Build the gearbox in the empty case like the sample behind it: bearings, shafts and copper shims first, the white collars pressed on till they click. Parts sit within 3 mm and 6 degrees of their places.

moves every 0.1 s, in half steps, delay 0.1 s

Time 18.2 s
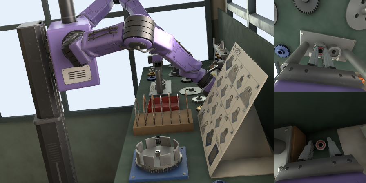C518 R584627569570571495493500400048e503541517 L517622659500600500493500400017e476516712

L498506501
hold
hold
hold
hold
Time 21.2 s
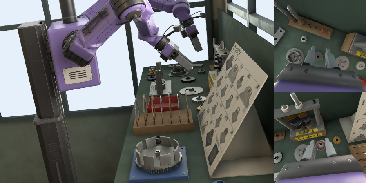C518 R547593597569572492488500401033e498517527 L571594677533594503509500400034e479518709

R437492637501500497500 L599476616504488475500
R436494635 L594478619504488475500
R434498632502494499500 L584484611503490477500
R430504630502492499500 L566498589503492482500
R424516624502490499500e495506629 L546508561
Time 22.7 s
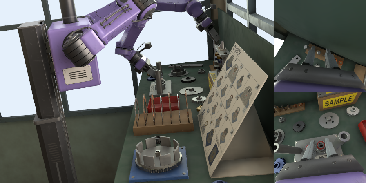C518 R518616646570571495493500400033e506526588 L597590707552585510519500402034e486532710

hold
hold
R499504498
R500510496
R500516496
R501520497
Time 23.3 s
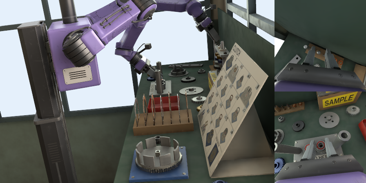C518 R518617646570571495493500400033e507526588 L597590707552585510519500402034e486532710

R500522500
R500524500
hold
hold
hold
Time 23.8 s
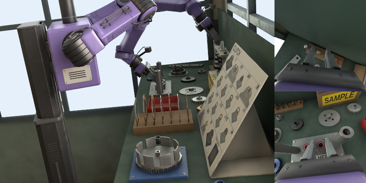C518 R518620646570571495493500400033e507528590 L597590707552585510519500402034e486532710

R503502498
hold
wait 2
R503500498500500500510
hold
R502498499
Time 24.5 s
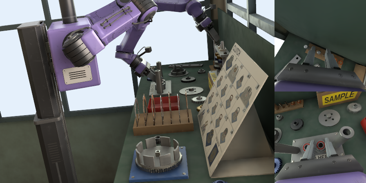C518 R518620646570571495493500400043e507528589 L597590707552585510519500402034e486532710

R500496500499500503500
R498498501501500513500
R498498501502500527500
R497500499503500540500
R499502498503500545500e530518433
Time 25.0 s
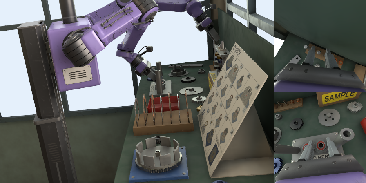C518 R518620646566575495493500400043e509529586 L597590707552585510519500402034e486532710

R497502499504500546500
R496502500504500546500
R496500500504500546500
R496500500504500546500
R497500499504500546500 L500500500
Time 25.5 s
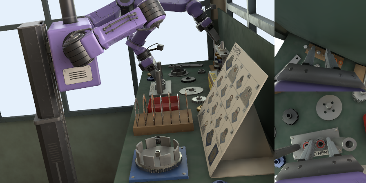C518 R517620646539592497493500400043e514533574 L597590707552585510519500402034e486532710

R495500499502500547500
R496500500502498547500
R494500501502498543500
R496500500502500531500
R497500499
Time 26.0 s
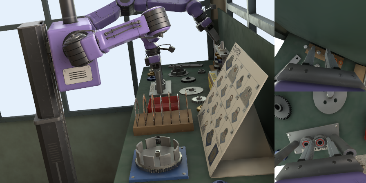C518 R516620646508600499493500400043e517541566 L597590707552585510519500402034e486532710

hold
hold
hold
R500500500500500500474
hold
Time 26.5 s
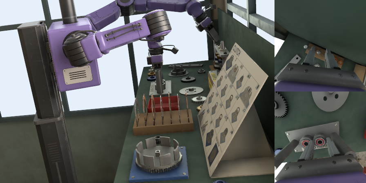C518 R516620646500600500493500400043e518542565 L597590707552585510519500402034e486532710

hold
hold
R498504501 L500504500
R500510500 L498512501
R500518500 L498534501
R500520500 L498562501e505518501
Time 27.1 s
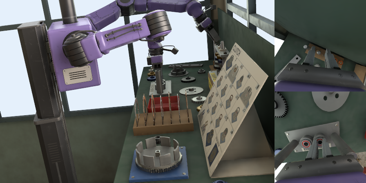C518 R516621646500600500493500400017e518543565 L597591707552585510518500402034e486532710

R500524500 L500572500
R500530500 L503560501
R499530498 L503534501
hold
R499528498
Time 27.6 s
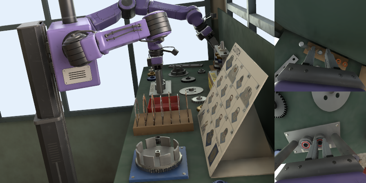C518 R516622646500600500493500400017e518544566 L597601707552585510519500402034e487536710

hold
R499522498
R499510498
R499506498
R499504498
hold
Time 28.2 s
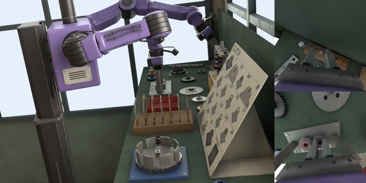C518 R516622646500600500493500400017e518544565 L597602707552585510519500402034e487536711

hold
hold
hold
R500500500
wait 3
R500500500500500500520 L500500500500500500465
hold
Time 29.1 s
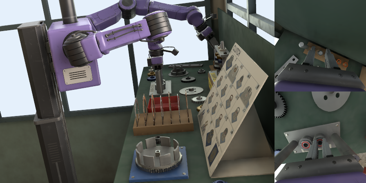C518 R516622646500600500493500400018e518543565 L597602707552585510519500402034e487536711

hold
hold
R500486500 L500486500
R500454500 L498452501
R500414500 L496412498
R497382499 L494378494
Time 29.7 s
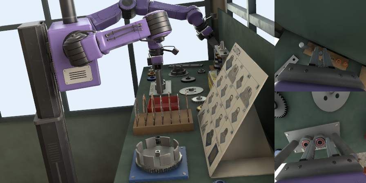C518 R516620646500600500493500400038e518542565 L597600707552585510519500402014e487536710

R497372488501498497500 L482372478
R504380460499490491500 L462392451
R515400426499482487500 L440428422
R522420396499474479500 L424468399
R526436380499470475500 L413498389
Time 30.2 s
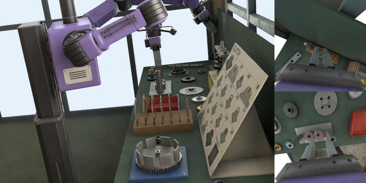C518 R517597642504600500497500400038e514530558 L593579702552585510519500402014e481523710

R530448371502466471500 L408516387e457438490
R534458368502466471500 L404522392
R538466368503464470500 L398524398
R539474370504464472500 L388522406
R542484371506464471500 L380524415
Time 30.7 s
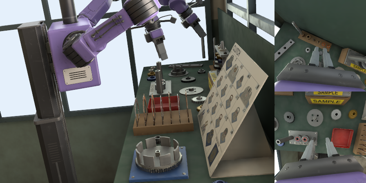C518 R523586617522597505519501402038e505524530 L575580680552585510519500402014e473510709

R542494371509464472500 L374524428
R543504368509464472500 L369524440e445452493
R538512368508466474500 L364524450e441454495
R529514364508470479500 L360522460e438458497
R517512364507474484500 L358524468e438464502
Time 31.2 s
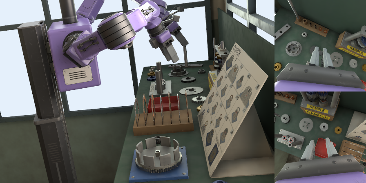C518 R532584590538591519543501410038e484538501 L550584665553584510518500402014e462500707

R505506362506478487500 L360522471
R495502361504482491500 L372526476e457484514
R485498360501484495500 L397528479e478496518
R478494360499486498500 L429528486
R470494360498488501500 L461520493
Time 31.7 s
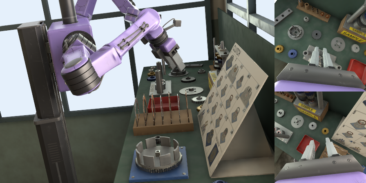C518 R533585563542586530557500418038e456564488 L523589659553584510518500402014e452495709

R464496361498490501500
R458500362499492503500
R452506364498492504500e407532520
R445518368e408520524
R441534377498494501500
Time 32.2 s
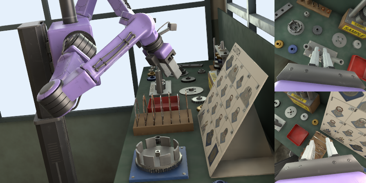C518 R526584536540586533563500422038e436577491 L518592659552585510519500402014e452495710

R436558392
R433578410
R432602433502498499500
R441616456501500497500
R461626477e418490546
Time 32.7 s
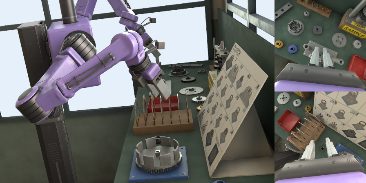C518 R514595515539586534565500424038e416583500 L518592659552585510519500402014e452495710

R479622492e434452523
R490606499500500500500e458440504
R496580500e478460499
R497548499
hold
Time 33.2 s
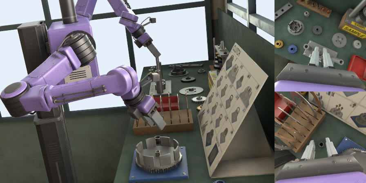C518 R508618512540585535566500425038e404578506 L518592659552585510519500402014e452495710

hold
hold
L502500503
L505504504
L505506504
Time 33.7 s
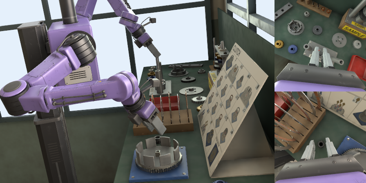C518 R508621512540585535565500424038e403577506 L518592659552585510519500402014e452496710

L502510503
L499514503
L498520501
L499526498
L499528498
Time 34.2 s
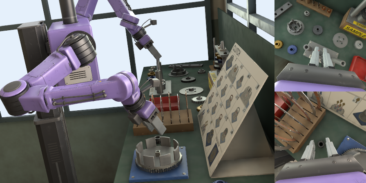C518 R508621512540585535565500424038e403577506 L519595659552585510519500402014e453496709

L500530500
L498528501
L498524501
L498522501
L500516500
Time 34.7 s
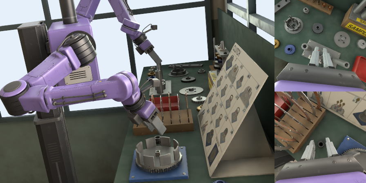C518 R508621512540585535565500424038e403577506 L519600659552585510519500402014e457498707

hold
hold
hold
L500502500500500500520
L500500500
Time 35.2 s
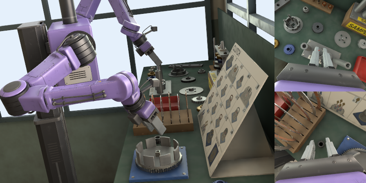C518 R508621512540585535565500424038e403577506 L519602659552585510519500402015e459498707

hold
L500490500
L498462501
L501428502
L515400510e441490546
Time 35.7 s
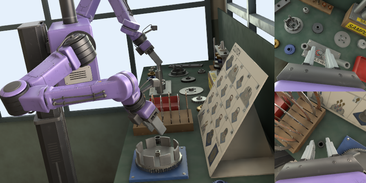C518 R508621512540585535565500424038e403577506 L519599659552585510518500402034e458498707

L531394526e450504557
L561416548
L586448567
L605476580
L613492584
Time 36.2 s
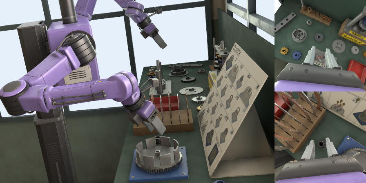C518 R508621512540585535565500424038e403577506 L528582667552585510518500402034e449498717

L614498586
L613500589
L613500589
L613500589
L613502589
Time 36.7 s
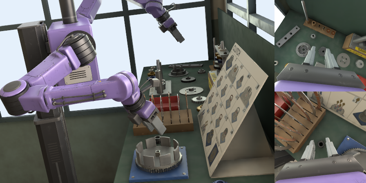C518 R508621512540585535565500424038e403577506 L551581684552585510518500402034e456506722

L615502588
L614500586
L614500586
L614500586
L614500586
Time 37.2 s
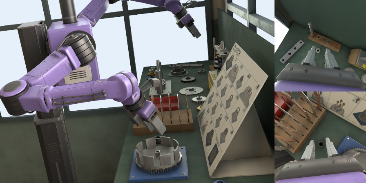C518 R508621512540585535565500424038e403577506 L574581701552585510519500402034e467515723

L613502584
L607502579
L587512565
L564518546
L536518525
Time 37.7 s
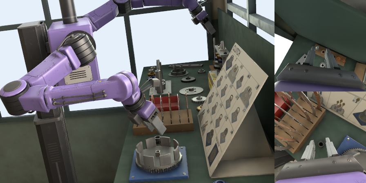C518 R508621512540585534565500424038e403577506 L595582718551585510518500402034e481529716

hold
hold
hold
hold
hold
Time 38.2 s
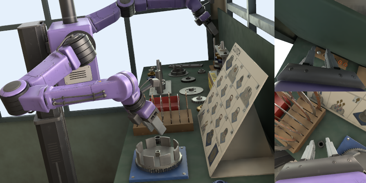C518 R508621512540585535565500424038e403577506 L598584720552585510519500402034e485534713

L502508499
L502520499
L502550499
L503572501
L501568502
L501544502
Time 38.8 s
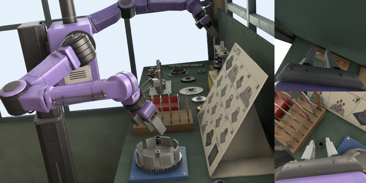C518 R508621512540585535565500424038e403577506 L598590719552585510519500402034e486537713

L500518500
hold
hold
hold
hold
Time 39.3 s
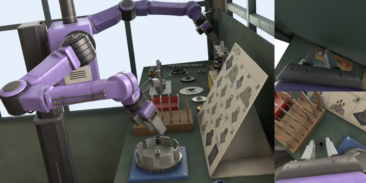C518 R508621512540585535565500424038e403577506 L598596720552585510519500402034e486539714

L498500501500500500466
hold
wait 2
L500478500
L502442499
L500400496500502500500
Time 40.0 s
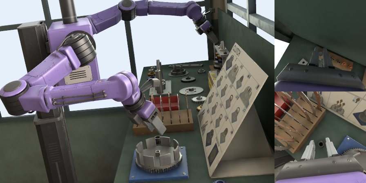C518 R508621512540585535565500424038e403577506 L598596720552585510519500402014e486539714

L494370490500506500500
L475372473499512498500
L447394450499520498500e446418530
L421432429500526500500
L400468413500528500500
